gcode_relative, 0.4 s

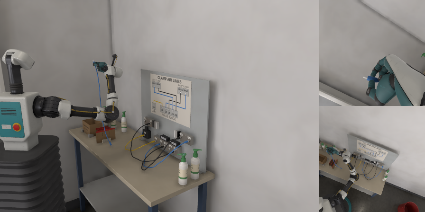R 499 -268 640, 0 98 17, 100 0 0, 1, tips 16 34 106, 19 56 108, 6 45 63, -10 43 56, -22 42 51. Base. Camera -1309 -873 809, 96 7 -26, 7 -100 0

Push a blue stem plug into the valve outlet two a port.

G91 G1 X-0.5 Y0.3 Z0.0 A0.0 B0.0 C0.0 S0.0
M100 (base) -43.8 -49.8 0.3
